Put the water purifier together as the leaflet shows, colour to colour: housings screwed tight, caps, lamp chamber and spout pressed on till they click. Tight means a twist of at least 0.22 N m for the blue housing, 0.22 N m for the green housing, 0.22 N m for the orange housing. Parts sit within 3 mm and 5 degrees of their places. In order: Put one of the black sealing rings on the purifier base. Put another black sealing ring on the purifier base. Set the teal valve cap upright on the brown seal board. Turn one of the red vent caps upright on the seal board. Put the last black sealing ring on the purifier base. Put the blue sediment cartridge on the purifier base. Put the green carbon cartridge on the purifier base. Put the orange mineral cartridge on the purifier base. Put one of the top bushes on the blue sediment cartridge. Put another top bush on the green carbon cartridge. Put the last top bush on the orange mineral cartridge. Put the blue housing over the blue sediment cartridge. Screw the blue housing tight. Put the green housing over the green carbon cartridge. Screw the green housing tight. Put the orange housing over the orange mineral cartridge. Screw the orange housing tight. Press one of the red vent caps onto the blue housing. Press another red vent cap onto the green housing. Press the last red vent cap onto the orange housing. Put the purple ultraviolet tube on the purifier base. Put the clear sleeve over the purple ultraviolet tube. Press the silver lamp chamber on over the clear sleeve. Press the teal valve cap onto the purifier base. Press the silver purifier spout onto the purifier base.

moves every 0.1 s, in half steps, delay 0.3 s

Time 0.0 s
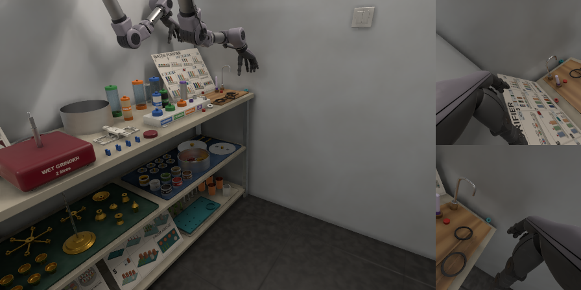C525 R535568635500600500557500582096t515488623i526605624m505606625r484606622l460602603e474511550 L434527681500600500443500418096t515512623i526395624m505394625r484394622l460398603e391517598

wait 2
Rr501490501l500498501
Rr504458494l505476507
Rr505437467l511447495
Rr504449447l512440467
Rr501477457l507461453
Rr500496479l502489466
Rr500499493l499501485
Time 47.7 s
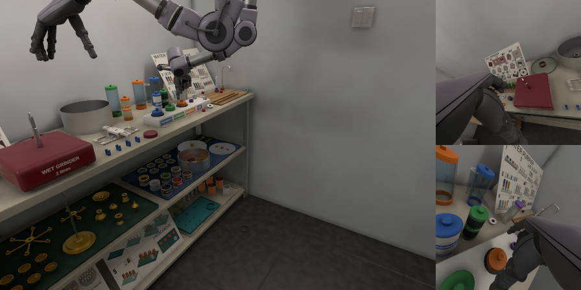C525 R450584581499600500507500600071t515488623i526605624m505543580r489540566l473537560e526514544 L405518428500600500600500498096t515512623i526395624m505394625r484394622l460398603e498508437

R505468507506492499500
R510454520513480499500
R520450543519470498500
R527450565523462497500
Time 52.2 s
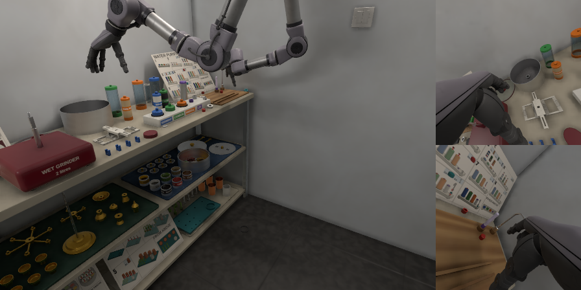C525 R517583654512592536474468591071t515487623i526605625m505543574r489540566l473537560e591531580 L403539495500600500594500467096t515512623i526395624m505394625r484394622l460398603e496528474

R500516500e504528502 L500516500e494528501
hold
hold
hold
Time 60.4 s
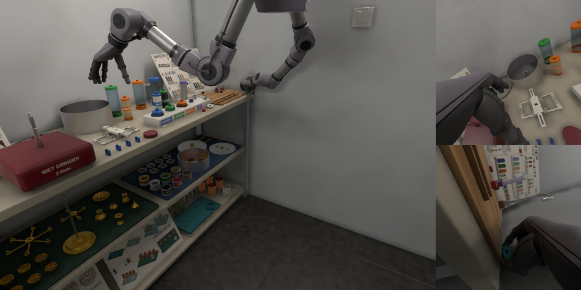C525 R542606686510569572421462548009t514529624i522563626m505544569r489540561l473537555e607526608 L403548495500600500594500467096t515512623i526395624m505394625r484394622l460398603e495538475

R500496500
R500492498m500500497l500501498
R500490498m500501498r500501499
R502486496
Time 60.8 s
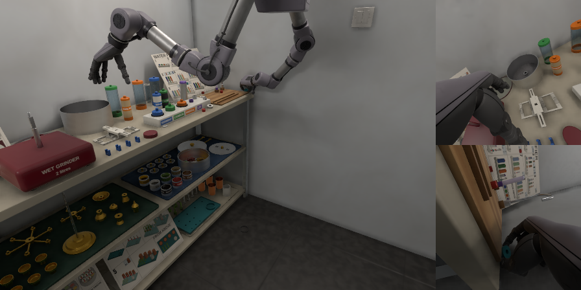C525 R542606686510569572421462548009t514529624i522563626m505544566r489540558l473538553e607526608 L403548495500600500594500467096t515512623i526395624m505394625r484394622l460398603e495538475

R497480492m500501499r500502499l500501499
R486476483494496499500
R467474476488494499500
R445476462482492498500
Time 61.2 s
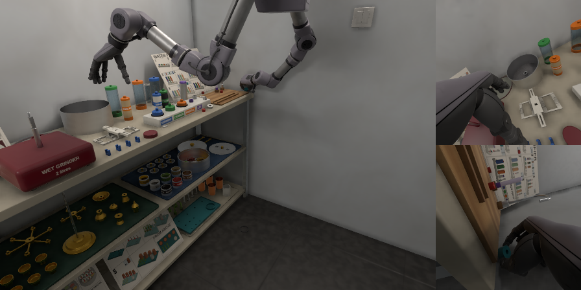C525 R542604686510569571421462548009t514529624i522562626m505544563r488542556l473538551e608525609 L403548495500600500594500467096t515512623i526395624m505394625r484394622l460398603e495538475

R426482448477490496500
R414488437473488497500
R414490435472486497500
R412492435472486497500
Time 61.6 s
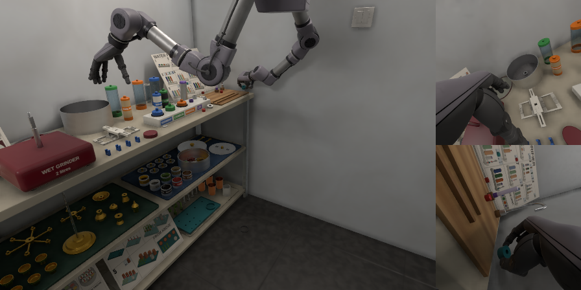C525 R536599680508575566419466548009t514529624i522562626m505545563r488543555l472539551e611524608 L403548495500600500594500467096t515512623i526395624m505394625r484394622l460398603e495538475

R414494437473486497500
R412496437472486499500
R412498435470486499500
R417500439472488499500
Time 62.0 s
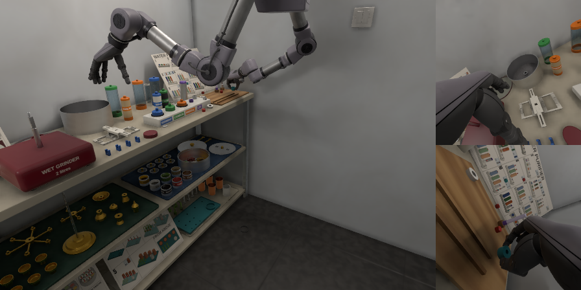C525 R518597667504586550414477546009t514529624i522562626m505545563r488543555l472539551e605531600 L403548495500600500594500467096t515512623i526395624m505394625r484394622l460398603e495538475

R425504444476488499500
R450516463482492498500
R472522481488496499500
R489518491
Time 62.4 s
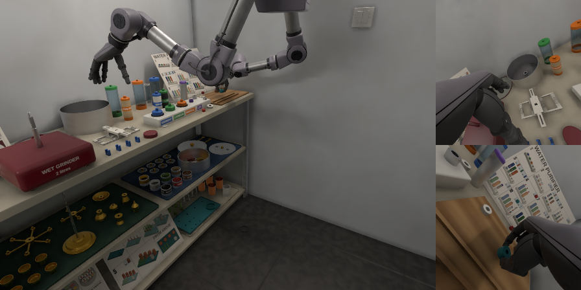C525 R500597653500595532410486541009t514529624i522562625m505545563r488543555l472539551e593539592 L403548495500600500594500467096t515512623i526395624m505394625r484394622l460398603e495538475

Rt504511498l500501500
hold
hold
hold
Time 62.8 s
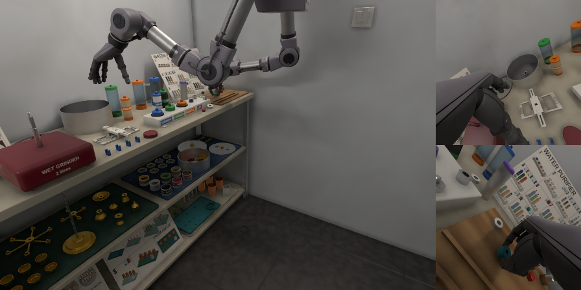C525 R492600647500597523408491539009t514529624i522562625m505545563r488543555l472539551e585542589 L403548495500600500594500467096t515512623i526395624m505394625r484394622l460398603e495538475

hold
hold
R502500502
hold
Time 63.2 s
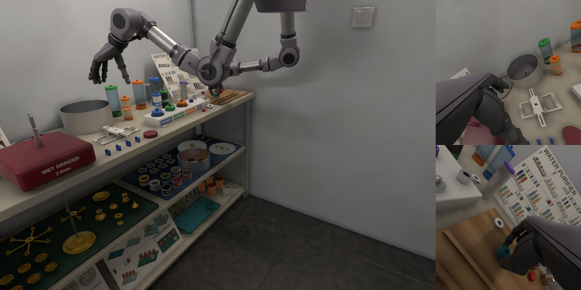C525 R492601647500597523408491539010t516529625i522562626m505545563r488543555l472540551e585542589 L403548495500600500594500467096t515512623i526395624m505394625r484394622l460398603e495538475

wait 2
R500504500t501511497
R500508500t501508498i499492498
Rt501503499i500497499
Rt501500500i500501500
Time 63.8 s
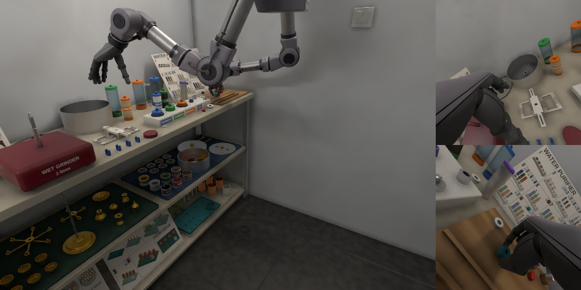C525 R492601647500597523408491539010t516529625i522562626m505545563r488543555l472540551e585542589 L403548495500600500594500467096t515512623i526395624m505394625r484394622l460398603e495538475

Rt501499500
Rt500499500i500501500
Rt500499500
Rt500497500i500503500
